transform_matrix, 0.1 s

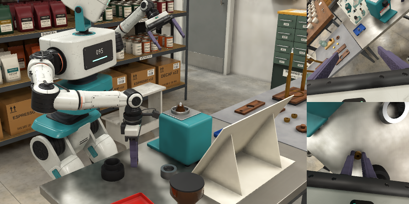R 450 -212 15, 0 0 -100, 44 -90 0, 22. L 274 434 344, 72 -31 -62, -62 -67 -39, 128. Base. Camera 1128 -1237 729, -47 81 -36, 87 50 -1
right matrix: 0.898 0.440 0.002 0.450 0.440 -0.898 -0.003 -0.212 0.001 0.003 -1.000 0.015; gripper: 0.022
left matrix: 0.296 -0.625 0.723 0.274 -0.670 -0.675 -0.309 0.434 0.680 -0.393 -0.618 0.344; gripper: 0.128
base: 0.000 0.000 0.000

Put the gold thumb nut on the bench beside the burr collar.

right matrix: 0.898 0.440 0.003 0.450 0.440 -0.898 -0.003 -0.212 0.001 0.004 -1.000 0.014; gripper: 0.045
